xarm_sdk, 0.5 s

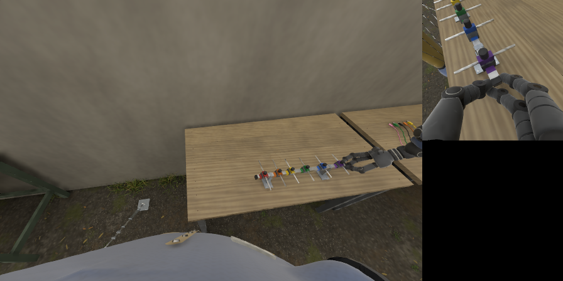R 675 -730 86, 0 64 -76, 97 -19 -17, 0, tips 0 -10 175, 15 23 180, -15 -3 173. Base. Camera 133 1 831, 63 11 -77, 16 -99 -1
arm.set_servo_cartesian([674.7, -729.6, 85.8, -167.8, -38.5, 71.2])
arm.set_gripper_position(0)
arm.move_thumb(0.0, -10.4, 174.7)
arm.move_index(15.2, 23.3, 179.8)
arm.move_middle(-15.2, -2.7, 172.7)
base.move(0.0, 0.0, 0.0)

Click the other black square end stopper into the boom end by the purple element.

arm.set_servo_cartesian([675.5, -729.4, 85.9, -167.9, -38.5, 71.1])
arm.set_gripper_position(52)
arm.move_thumb(0.0, -17.6, 174.8)
arm.move_index(15.2, 27.0, 179.3)
arm.move_middle(-15.2, 3.6, 173.0)
